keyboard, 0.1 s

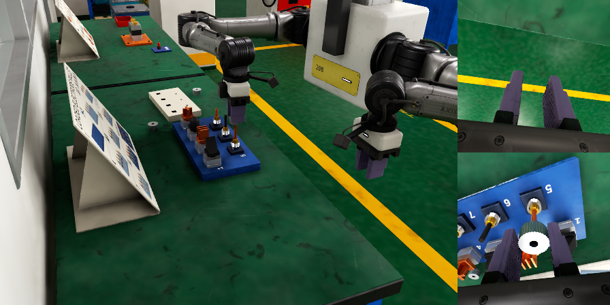R 21 488 1042, 0 100 0, 22 0 -98, 33. L 304 480 755, 0 100 1, -35 0 94, 27. Base. Camera 630, 0 51 86, 100 0 0

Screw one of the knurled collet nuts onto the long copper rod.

R> f9 w1 x33
